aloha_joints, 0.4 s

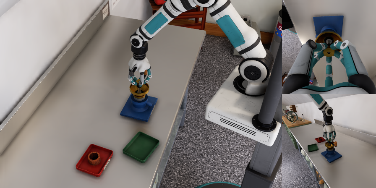R joints -7 36 105 0 39 48, 582 61 181, 0 0 -100, 74 -67 0, 25, tips 0 -21 145, 19 -6 145, 12 16 145, -12 17 145, -20 -6 145. Torso joints 893. Base. Camera -195 1241 1335, 41 -63 -66, -84 -55 0
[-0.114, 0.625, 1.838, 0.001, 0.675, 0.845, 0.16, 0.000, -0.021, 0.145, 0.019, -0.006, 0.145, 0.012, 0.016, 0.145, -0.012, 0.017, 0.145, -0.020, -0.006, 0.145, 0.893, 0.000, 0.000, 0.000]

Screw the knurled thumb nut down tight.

[-0.115, 0.622, 1.837, -0.003, 0.683, 1.053, 0.07, 0.000, -0.005, 0.136, -0.001, 0.001, 0.132, -0.003, 0.000, 0.133, 0.001, -0.002, 0.132, 0.004, -0.003, 0.132, 0.894, 0.000, 0.000, 0.000]
